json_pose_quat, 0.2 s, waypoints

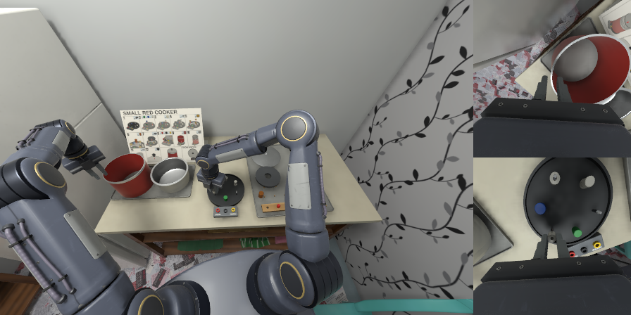R 447 -13 869, 0 0 -100, -57 -82 0, 17. L 578 438 965, -1 0 -100, 55 -83 0, 18. Base. Head -14 47. Camera 51 -18 1505, 66 -17 -74, -25 -97 0
{"right": {"position": [0.447, -0.013, 0.869], "rotation": [0.001, 0.955, -0.296, -0.002], "gripper": 0.017}, "left": {"position": [0.578, 0.438, 0.965], "rotation": [0.000, -0.957, -0.289, 0.004], "gripper": 0.018}, "base": [0.000, 0.000, 0.000], "head": [-0.251, 0.825]}

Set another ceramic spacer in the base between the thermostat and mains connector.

{"right": {"position": [0.447, -0.013, 0.863], "gripper": 0.000}}
